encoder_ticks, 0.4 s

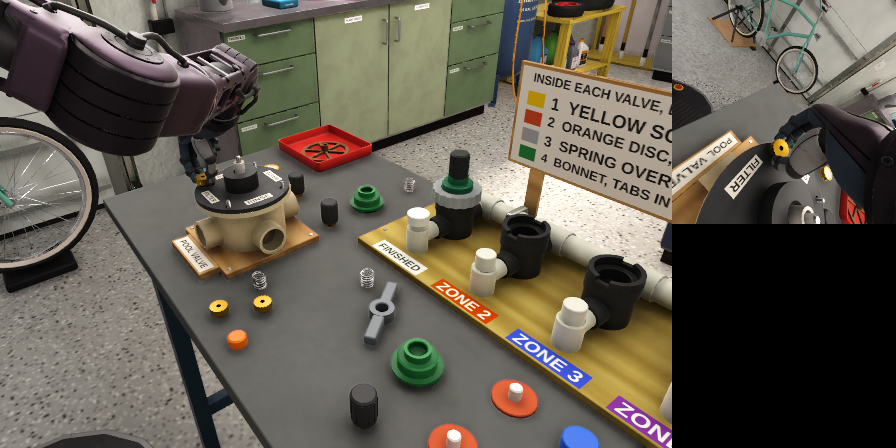R joints 34 53 -54 95 91 -61 -63, 416 -175 113, -1 -1 -100, 6 100 -1, 15, tips 10 25 103, 20 54 105, 4 53 104, -8 33 51, -18 33 46. Torso joints 820. Base. Camera -13 -812 471, 65 55 -53, 62 -78 -5
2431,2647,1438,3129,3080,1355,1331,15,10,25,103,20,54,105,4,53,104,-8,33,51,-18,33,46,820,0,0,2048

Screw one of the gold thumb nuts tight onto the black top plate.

2361,2696,1457,3236,2910,1510,1681,0,17,50,94,17,39,100,5,40,99,-8,34,48,-18,34,43,820,0,0,2048
